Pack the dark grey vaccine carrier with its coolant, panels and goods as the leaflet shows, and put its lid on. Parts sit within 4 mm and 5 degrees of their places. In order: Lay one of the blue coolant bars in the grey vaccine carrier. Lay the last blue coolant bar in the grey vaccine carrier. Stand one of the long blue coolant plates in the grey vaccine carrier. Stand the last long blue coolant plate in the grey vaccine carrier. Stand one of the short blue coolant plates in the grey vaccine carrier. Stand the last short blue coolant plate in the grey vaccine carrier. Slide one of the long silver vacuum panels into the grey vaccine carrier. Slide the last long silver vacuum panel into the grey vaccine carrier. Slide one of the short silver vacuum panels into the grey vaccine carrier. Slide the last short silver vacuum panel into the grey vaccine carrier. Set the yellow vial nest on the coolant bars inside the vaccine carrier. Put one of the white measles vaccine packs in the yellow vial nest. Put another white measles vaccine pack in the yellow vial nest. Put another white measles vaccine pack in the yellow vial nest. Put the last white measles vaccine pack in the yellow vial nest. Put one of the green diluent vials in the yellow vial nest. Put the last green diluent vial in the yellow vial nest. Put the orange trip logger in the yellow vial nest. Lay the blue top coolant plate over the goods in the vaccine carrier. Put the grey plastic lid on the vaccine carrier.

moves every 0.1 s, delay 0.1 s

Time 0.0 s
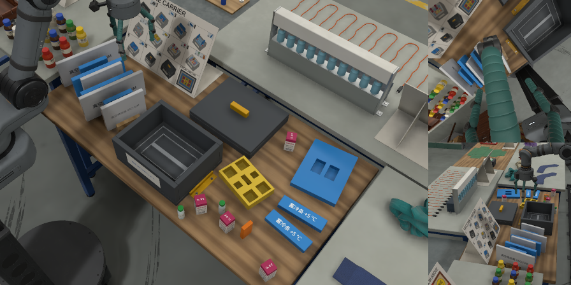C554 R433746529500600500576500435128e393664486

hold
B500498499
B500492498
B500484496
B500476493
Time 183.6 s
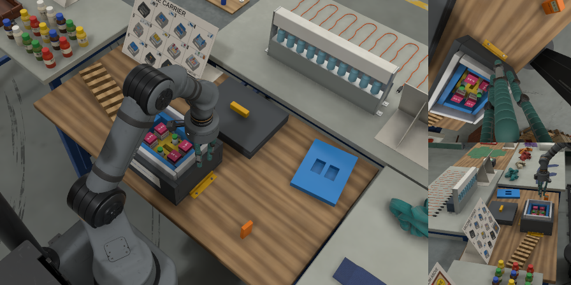C554 R497789441500600500565500424031e473675405

B500446501
B500454500
B500466500
B500481500
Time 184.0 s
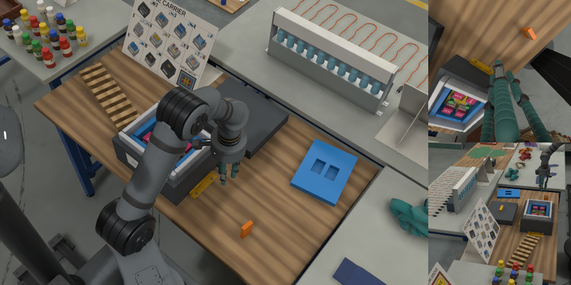C554 R514788426500600501566501424031e488675391

hold
hold
hold
hold
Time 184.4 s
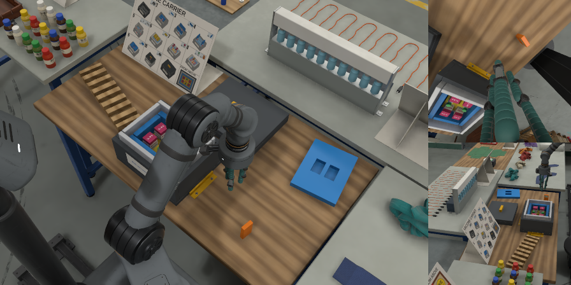C554 R516789425500600501566500424031e489675390

hold
hold
hold
R502504495
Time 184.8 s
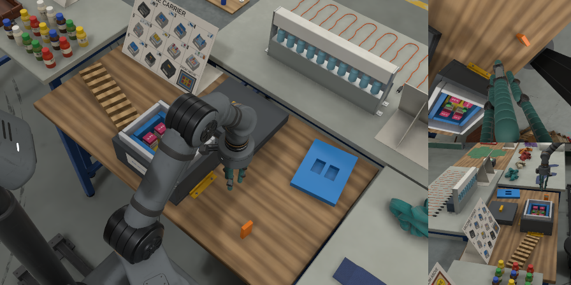C554 R516788424500600501566500424031e489675390

R506509489
R511516481
R514521475
R516525470
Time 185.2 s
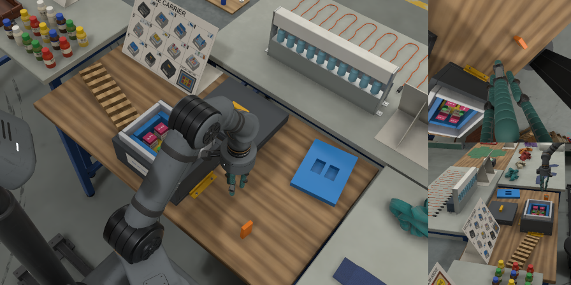C554 R519794419500600501566501424031e494676389

R518527468
R517527468
R516524471
R512518477
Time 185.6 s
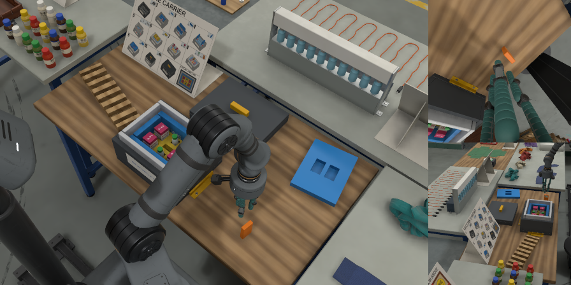C554 R526805405500600501565501424031e504681385

R508513484
R504507492
hold
hold
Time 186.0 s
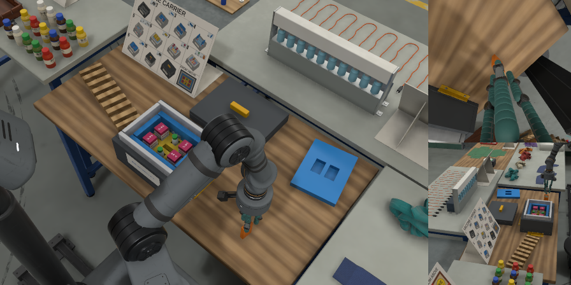C554 R530810399500600501565501424031e508683384

R500499500
R500501500
R500508500
R500515500
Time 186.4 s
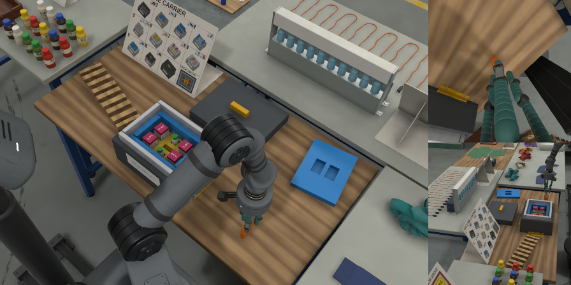C554 R529810399500600501566500424031e508684384

R500518500
R501517500
R500510500
hold
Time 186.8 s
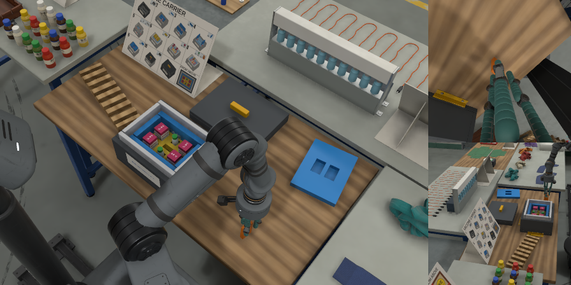C554 R530817399500600500565500424031e511689386

R500500500
R500500500500500499488
hold
hold
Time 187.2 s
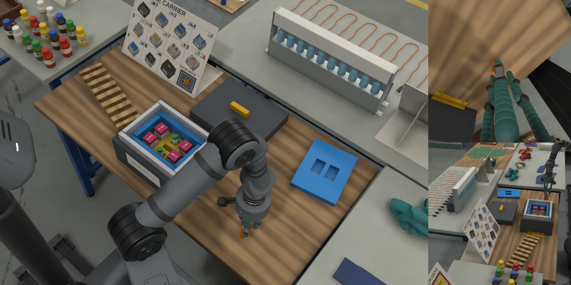C554 R530818400501600500566500425027e510689386

hold
hold
hold
R500489500
R500476500
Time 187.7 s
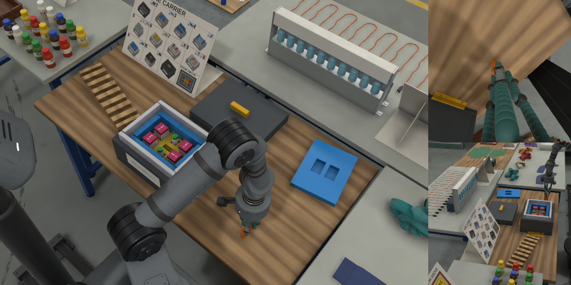C554 R529817399501600500565500424023e510688386

R498462502
R495453505e475470489
R491448510
R486449514499500501500
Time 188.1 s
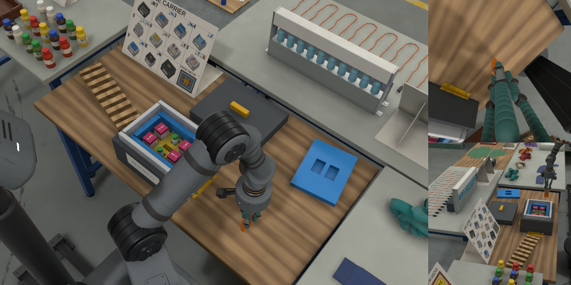C554 R528800401501600501565500424023e500675381

R481455520499505501500
R477462525500512501500
R472470529500519500500
R469477533500525500500
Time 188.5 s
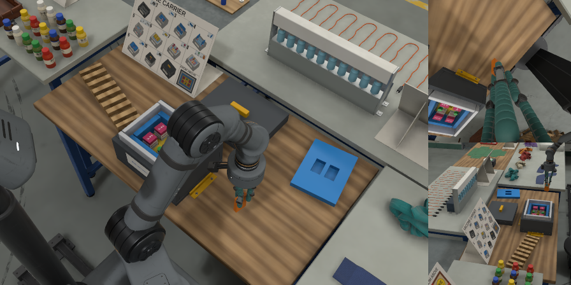C554 R520782410501600500556500417023e487667380

R465484537500527500500
R463489540500526501500
R462495541500525501500
R461498542501524500500
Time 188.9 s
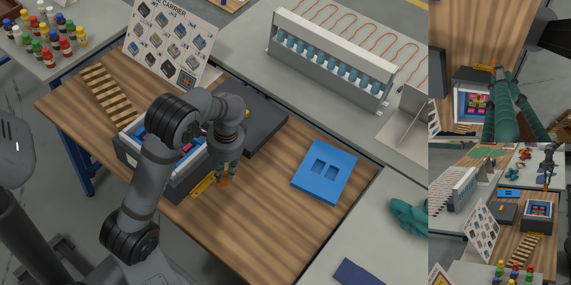C554 R505775426500600499521499402023e477668387

R461500541501523500500
R460500541501523500500
R461501541501524500500e480518521
R462501541501524500500e480520521
